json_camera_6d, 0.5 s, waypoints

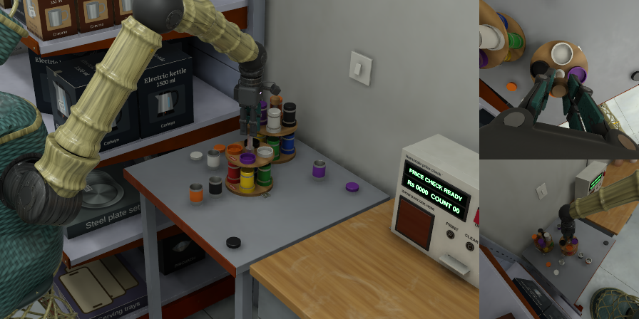R 32 -97 2156, -1 86 52, -29 49 -82, 25. Base. Camera 1223, 1 -86 -51
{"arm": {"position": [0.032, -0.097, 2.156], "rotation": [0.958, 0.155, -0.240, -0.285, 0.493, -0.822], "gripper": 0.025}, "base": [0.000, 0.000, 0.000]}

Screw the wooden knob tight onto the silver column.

{"arm": {"position": [0.031, -0.095, 2.156], "rotation": [0.197, 0.494, -0.847, -0.980, 0.088, -0.177], "gripper": 0.000}, "base": [0.000, 0.000, 0.000]}
